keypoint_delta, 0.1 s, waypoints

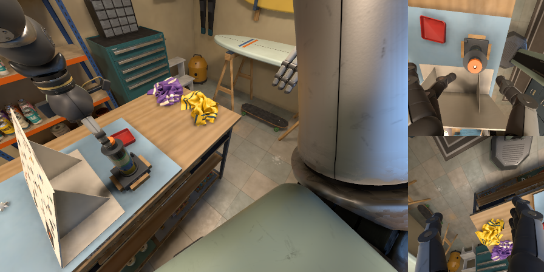R 288 216 425, 0 100 0, -87 0 -50, 126, tips 0 -75 145, 23 74 147, 0 74 147, -23 74 147. L -301 310 280, 0 100 0, 77 0 -64, 76, tips 0 48 145, 23 -102 129, 0 -46 147, -23 -102 129. Base. Camera 579, 0 75 66, 100 0 0

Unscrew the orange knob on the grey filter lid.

R501500500500500500500500500 L503517508487499510513500486t500490500i500501500m500510500r500499500 B500500500
